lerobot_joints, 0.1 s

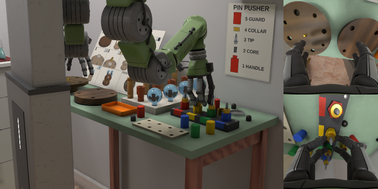R joints -26 -3 29 87 110 149 119, 447 -58 70, 6 -14 -99, 92 38 0, 20, tips 18 -17 148, 18 19 147, -18 16 147, -18 -16 147. L joints 69 -31 59 87 66 -155 107, 196 494 109, 0 0 -100, 34 -94 0, 126, tips 18 74 147, 18 -74 147, -18 -74 147, -18 74 147. Torso joints 751. Base. Camera -422 -1125 448, 49 84 -25, 86 -50 0
{"right_j1.pos": -26.2, "right_j2.pos": -2.9, "right_j3.pos": 28.6, "right_j4.pos": 87.0, "right_j5.pos": 109.8, "right_j6.pos": 148.9, "right_j7.pos": 119.2, "right_grip.pos": 16, "right_thumb_x.pos": 18.3, "right_thumb_y.pos": -16.6, "right_thumb_z.pos": 147.5, "right_index_x.pos": 18.4, "right_index_y.pos": 19.2, "right_index_z.pos": 147.2, "right_middle_x.pos": -18.4, "right_middle_y.pos": 16.1, "right_middle_z.pos": 146.6, "right_ring_x.pos": -18.4, "right_ring_y.pos": -16.1, "right_ring_z.pos": 146.9, "left_j1.pos": 68.7, "left_j2.pos": -30.6, "left_j3.pos": 59.0, "left_j4.pos": 87.1, "left_j5.pos": 66.2, "left_j6.pos": -155.1, "left_j7.pos": 107.5, "left_grip.pos": 100, "left_thumb_x.pos": 18.4, "left_thumb_y.pos": 74.0, "left_thumb_z.pos": 146.6, "left_index_x.pos": 18.4, "left_index_y.pos": -74.1, "left_index_z.pos": 146.5, "left_middle_x.pos": -18.4, "left_middle_y.pos": -74.1, "left_middle_z.pos": 146.5, "left_ring_x.pos": -18.4, "left_ring_y.pos": 74.1, "left_ring_z.pos": 146.5, "t1.pos": 751.2, "forward.pos": 0.0, "left.pos": 0.0, "turn_left.pos": 0.0}

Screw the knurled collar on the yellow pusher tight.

{"right_j1.pos": -26.2, "right_j2.pos": -2.9, "right_j3.pos": 28.6, "right_j4.pos": 87.0, "right_j5.pos": 109.8, "right_j6.pos": 148.8, "right_j7.pos": 119.3, "right_grip.pos": 15, "right_thumb_x.pos": 18.3, "right_thumb_y.pos": -16.3, "right_thumb_z.pos": 146.3, "right_index_x.pos": 18.4, "right_index_y.pos": 19.0, "right_index_z.pos": 146.0, "right_middle_x.pos": -18.4, "right_middle_y.pos": 11.1, "right_middle_z.pos": 146.6, "right_ring_x.pos": -18.4, "right_ring_y.pos": -10.1, "right_ring_z.pos": 146.9, "left_j1.pos": 68.7, "left_j2.pos": -30.6, "left_j3.pos": 59.0, "left_j4.pos": 87.1, "left_j5.pos": 66.2, "left_j6.pos": -155.1, "left_j7.pos": 107.5, "left_grip.pos": 100, "left_thumb_x.pos": 18.4, "left_thumb_y.pos": 74.0, "left_thumb_z.pos": 146.6, "left_index_x.pos": 18.4, "left_index_y.pos": -74.1, "left_index_z.pos": 146.5, "left_middle_x.pos": -18.4, "left_middle_y.pos": -74.1, "left_middle_z.pos": 146.5, "left_ring_x.pos": -18.4, "left_ring_y.pos": 74.1, "left_ring_z.pos": 146.5, "t1.pos": 751.2, "forward.pos": 0.0, "left.pos": 0.0, "turn_left.pos": 0.0}
